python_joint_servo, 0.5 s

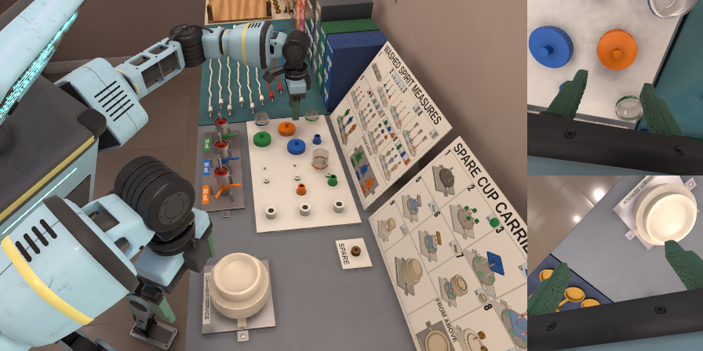R joints 141 14 -90 85 -70 97 -108, 497 -22 237, 0 0 -100, 0 100 0, 110. L joints -33 94 63 75 92 -91 18, 412 672 83, -1 -1 -100, -49 87 0, 62. Torso joints 376. Base. Camera 737 -219 755, -31 63 -71, 91 41 -4
right.servo_j([2.455, 0.243, -1.572, 1.484, -1.217, 1.688, -1.879])
right.gripper.move(0.110)
left.servo_j([-0.584, 1.639, 1.091, 1.305, 1.608, -1.586, 0.311])
left.gripper.move(0.062)
torso.move(0.376)
base.move(0.000, 0.000, 0.000)

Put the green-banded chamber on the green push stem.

left.servo_j([-0.804, 1.913, 1.019, 0.724, 1.858, -1.436, -0.033])
